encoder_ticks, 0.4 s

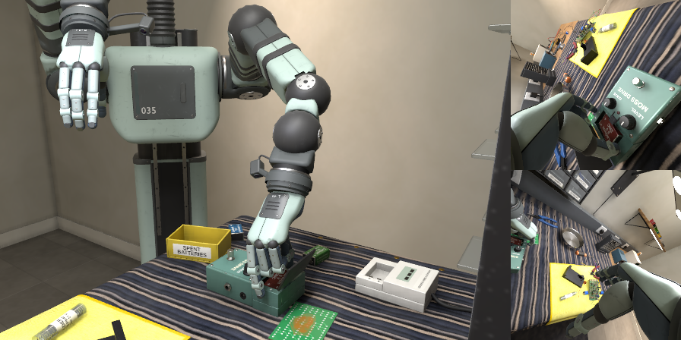R joints 152 5 37 94 38 -22 -3, 555 -68 264, 0 0 -100, 100 0 0, 81, tips 13 -10 103, 18 89 104, 3 90 105, -11 90 102. L joints 115 -10 -23 65 -40 -16 -19, 638 167 45, 0 18 -98, -71 70 13, 42, tips 13 -2 105, 12 -77 106, 5 -37 62, -9 -34 55. Torso joints 655. Camera 1171 50 348, -95 16 -26, 17 99 0
3775,2102,2466,3112,2478,1798,2018,81,13,-10,103,18,89,104,3,90,105,-11,90,102,3353,1940,1782,2788,1591,1869,1829,42,13,-2,105,12,-77,106,5,-37,62,-9,-34,55,655

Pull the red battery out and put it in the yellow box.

3773,2101,2465,3110,2477,1797,2018,81,13,-10,103,18,89,104,3,90,105,-11,90,102,3341,1938,1782,2781,1598,1868,1830,40,13,-3,105,12,-76,106,5,-37,63,-9,-33,55,655
